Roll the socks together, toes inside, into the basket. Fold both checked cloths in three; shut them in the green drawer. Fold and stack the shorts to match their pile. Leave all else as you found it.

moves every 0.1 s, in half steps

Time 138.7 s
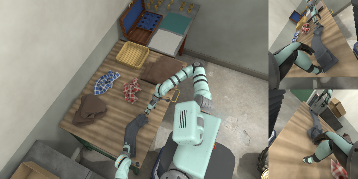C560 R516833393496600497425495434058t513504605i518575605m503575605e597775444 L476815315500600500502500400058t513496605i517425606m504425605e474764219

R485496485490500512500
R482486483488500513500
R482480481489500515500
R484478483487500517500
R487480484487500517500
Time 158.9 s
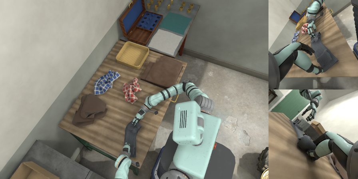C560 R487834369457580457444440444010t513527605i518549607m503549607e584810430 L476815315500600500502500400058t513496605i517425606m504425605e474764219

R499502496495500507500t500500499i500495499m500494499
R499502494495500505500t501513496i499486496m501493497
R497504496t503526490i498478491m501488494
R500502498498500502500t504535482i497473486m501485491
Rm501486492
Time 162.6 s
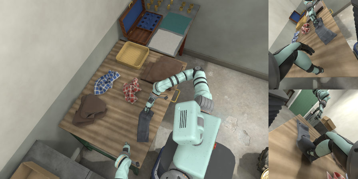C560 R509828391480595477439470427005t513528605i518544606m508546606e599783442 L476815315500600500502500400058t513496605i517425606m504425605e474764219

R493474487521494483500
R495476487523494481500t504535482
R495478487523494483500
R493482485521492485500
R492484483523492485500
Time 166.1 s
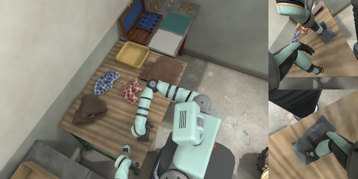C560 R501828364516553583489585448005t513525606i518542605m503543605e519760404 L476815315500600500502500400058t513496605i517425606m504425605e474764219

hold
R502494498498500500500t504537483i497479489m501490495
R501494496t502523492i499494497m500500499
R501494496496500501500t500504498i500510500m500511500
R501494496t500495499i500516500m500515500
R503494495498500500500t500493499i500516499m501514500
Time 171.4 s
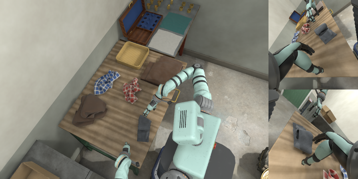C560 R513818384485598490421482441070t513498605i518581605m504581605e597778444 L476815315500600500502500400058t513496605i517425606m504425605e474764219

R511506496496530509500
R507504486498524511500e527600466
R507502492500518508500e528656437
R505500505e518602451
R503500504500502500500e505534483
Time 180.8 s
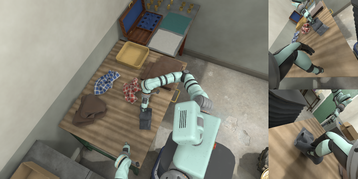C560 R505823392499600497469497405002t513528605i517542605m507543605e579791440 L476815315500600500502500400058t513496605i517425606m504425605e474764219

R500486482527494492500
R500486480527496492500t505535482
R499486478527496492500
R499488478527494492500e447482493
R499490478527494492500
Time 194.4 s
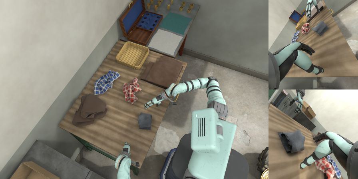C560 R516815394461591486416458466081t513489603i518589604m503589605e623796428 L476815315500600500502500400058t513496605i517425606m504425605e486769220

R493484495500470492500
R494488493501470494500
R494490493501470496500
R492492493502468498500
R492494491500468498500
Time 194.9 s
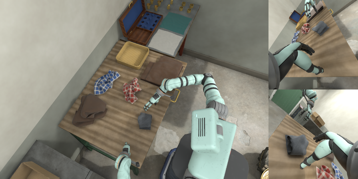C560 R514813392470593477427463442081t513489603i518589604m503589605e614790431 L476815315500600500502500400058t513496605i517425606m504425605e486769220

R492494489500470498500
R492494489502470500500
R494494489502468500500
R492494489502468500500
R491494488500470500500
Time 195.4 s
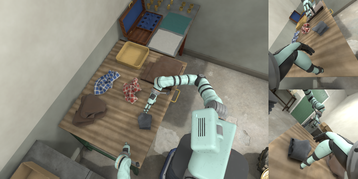C560 R512812389479593471448464423081t513489603i518589604m503589605e603792431 L476815315500600500502500400058t513496605i517425606m504425605e486769220

R491494488500470500500
R489496488502470500500
R489496486502470498500
R491496486502470498500
R491496488502470500500
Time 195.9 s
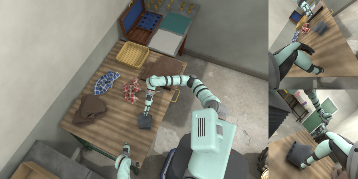C560 R509812385489594466472465411081t513489603i518589604m503589605e590792429 L476815315500600500502500400058t513496605i517425606m504425605e486769220

R491496488502474500500
R494496489502480500500
R496496491502486500500
R499496494500492500500
hold
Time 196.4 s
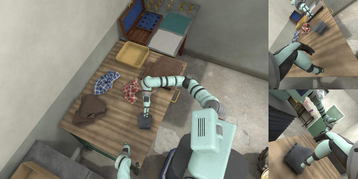C560 R507811383495594466486465407081t513489603i518589604m503589605e581791427 L476815315500600500502500400058t513496605i517425606m504425605e486769220

hold
hold
Rt515509502i500505498m500503500
R502498500t540533498i502515492m500510497
Rt550558483i504525483m500522493
Rt532574466i504525481m500530486
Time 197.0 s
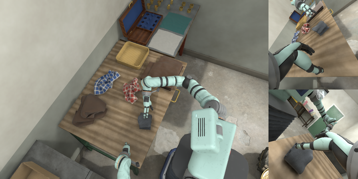C560 R507811383495594466486465407065t560529596i520606595m503606601e582791427 L476815315500600500502500400058t513496605i517425606m504425605e486769220

Rt498569461i503517486m500527485
Rt482545473
Rt485520488i500503497m500508493
Rt491508495i500500499
R502498500t495504498i500500499
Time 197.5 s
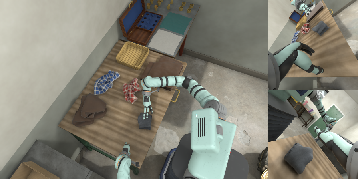C560 R507811383495594466486465407025t550586563i522618584m503629586e582791427 L476815315500600500502500400058t513496605i517425606m504425605e486769220

R500504500t496502499i500502497m500502498
R498510498
R495518497
R495524497500498500500
R493528497
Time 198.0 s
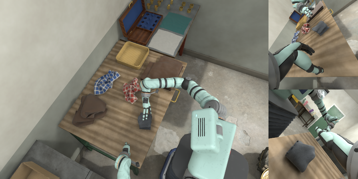C560 R506817383495594466486465407025t546587562i522620581m503630585e580793426 L476815315500600500502500400058t513496605i517425606m504425605e486769220

R493530497
R493530497502498502500
R495528497
R496530499500498500500
R498530498
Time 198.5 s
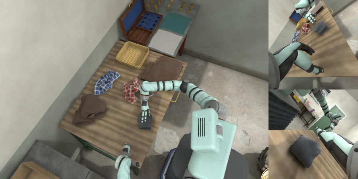C560 R504826383496594466488465407025t547587562i522620581m503630585e578797423 L476815315500600500502500400058t513496605i517425606m504425605e486769220

R498530498
R500532498
R502532500
R500530500500498500500
R502530500
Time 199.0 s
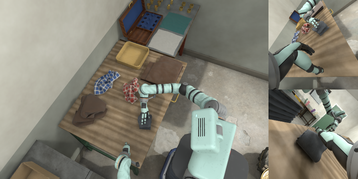C560 R503836383496594465489465407025t547587562i522620581m503630585e577801420 L476815315500600500502500400058t513496605i517425606m504425605e486769220

R502530500
R502528498
R502526500
R502520500502500502500
R502514500
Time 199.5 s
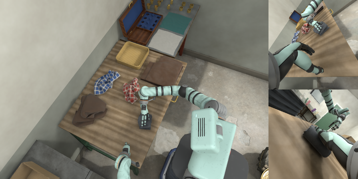C560 R503843383496594466489466407026t546587562i522621581m503630585e577805417 L476815315500600500502500400058t513496605i517425606m504425605e486769220

hold
R502500500m501501499
hold
Rm501500499
hold
R498498492500502500500 L500496498
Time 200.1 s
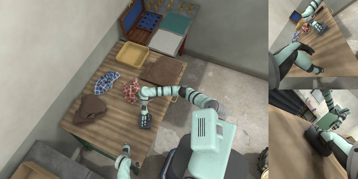C560 R503844382496594466489466407025t546587562i522621581m504629586e577805417 L476815315500600500502500400058t513496605i517425606m504425605e486769220

R493498485m500500498 L497494495500502500500
R485498479500502500500m500501497 L492492491
R480498472500504500500m500501497 L489492488500504500500
R477498468502506500500m500501496 L489492486500504500500
R477496466502506500500m499502495 L488490484500504500500
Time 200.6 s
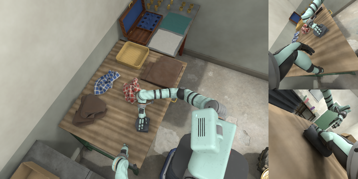C560 R498844375495594466485466407025t547587562i522621581m504629585e573806414 L473814312500600500499500400058t513496605i517425606m504425605e487768218

R476496464500506502500m499502494 L488490484500504500500
R476498464500506502500m499500499 L487490486500504500500
R477498466500506500500m500498504 L487490486500504502500
R477496466500506500500m500498504 L489492486500504502500
R476496464500504502500t498500501m500498503 L488492484500504500500
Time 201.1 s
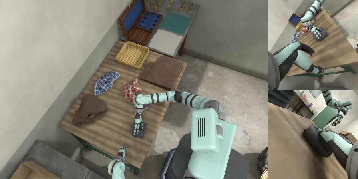C560 R490844366493594466480466408025t547587562i522621581m503629585e568808409 L469812308500600500495500400058t513496605i517425606m504425605e488767216

R476498464500504502500m500500501 L487490484500504500500
R477498466500506500500t497501500m500500501 L487490486500504500500
R475496467500506500500t497501500 L487490486500504500500
R474496465500506502500t496501500 L489490486498504500500
R477498466500506502500 L489490486498504500500
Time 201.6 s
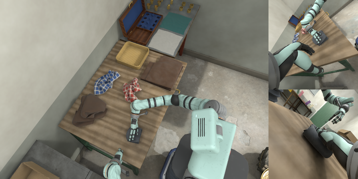C560 R484844357492594467477466409025t544588563i522621581m503629585e562808403 L465810304500600500491500400058t513496605i517425606m504425605e489766214

R479498468500506502500 L489490488500504500500
R479496470t499500500 L490490490500504500500
R485496477500504500500 L492492489
R490498482m501499500 L494494493500502502500
R496496491
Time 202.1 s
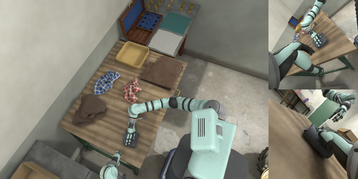C560 R478844349490594467473465410024t542588562i522621581m504628586e558808398 L462809301500600500488500401058t513496605i517425606m504425605e490765213

L502496500
Rm500501500
Rt501500500m500500501
R502498500m499500500
hold
hold
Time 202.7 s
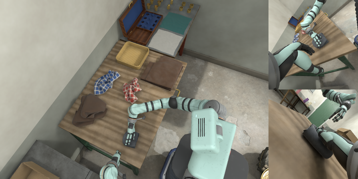C560 R478844349490594467473465410024t543588562i522621581m504629586e557808398 L462809301500600500488500401058t513496605i517425606m504425605e490765213

L505498503
Rt499500499
hold
hold
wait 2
R502492502t500500501
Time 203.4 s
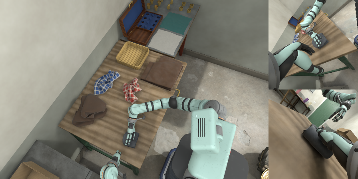C560 R478844349490594467473465410024t542588561i522621581m503629585e557808398 L462809301500600500488500401058t513496605i517425606m504425605e490765214

R502486502498502500500
R502484502496500503500
R505482503495500503500t503500501
R507486513t504499500
R509494523
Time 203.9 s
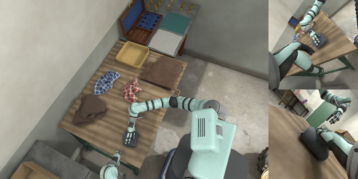C560 R478841350489593464473462411024t545588563i522621581m503629585e559808399 L462809301500600500488500401058t513496605i517425606m504425605e490765214

R512496526
R512496526t501500500
R511496524
R509498525
R509498525
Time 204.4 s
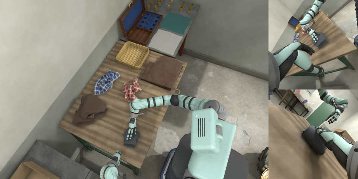C560 R480841357489593464473462411025t546587563i522621581m503629585e561808403 L462809302500600500488500401058t513496605i517425606m504425605e490765214

R512496526
R512496526
R509496525
R509496525
R512496526 L502496500
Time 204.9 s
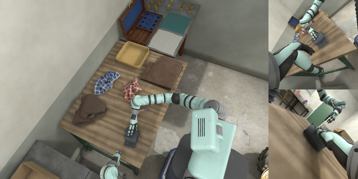C560 R482840364489593464473462411025t546587563i522621581m503629585e564807406 L462809302500600500488500401058t513496605i517425606m504425605e490765214

R512496526
R509496525
R509498523
R508498521
R508498517
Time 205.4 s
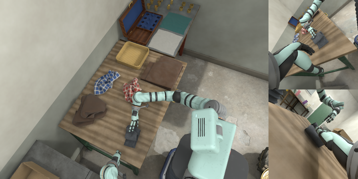C560 R484840371489593464473462411025t546587563i522621581m503629585e566806408 L462809301500600500488500401058t513496605i517425606m504425605e490765213

R507498513
R506496507
hold
hold
hold
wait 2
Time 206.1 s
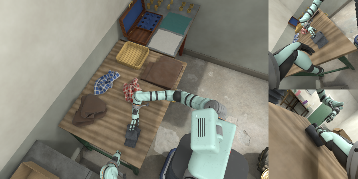C560 R485840373489593464473462411025t546587563i522621581m503629585e566806409 L462809301500600500488500401058t513496605i517425606m504425605e490765213

R502488498e493490506
R501480496
R499474494
R498470490
R497478486
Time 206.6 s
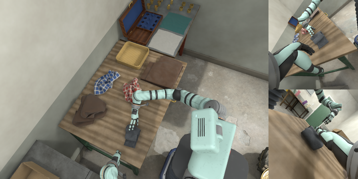C560 R484835371489593464473463411025t546587563i522621581m503629585e566804411 L462809301500600500488500401058t513496605i517425606m504425605e490765213

R496490480500502500500
R494496471500506500500
R492496463500506500500
R491496457498504500500
R491496457498506500500
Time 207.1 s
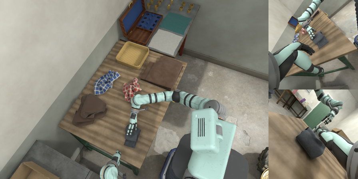C560 R481835361488593465469462413025t546587563i522621581m503629585e564805408 L462809301500600500488500401058t513496605i517425606m504425605e490765213

R492498461500506500500
R495498468500504502500
R497502478500504502500
R498510488500504500500
R499522494
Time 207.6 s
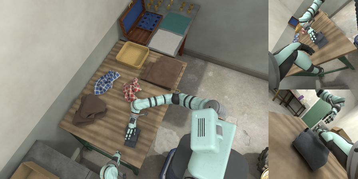C560 R480836355486593465466463414025t546587563i522621581m503629585e563807405 L462809301500600500488500401058t513496605i517425606m504425605e490765213

R502530498
R505520503500504500500
R508506511500506502500
R513498522500506502500
R516496529500508500500
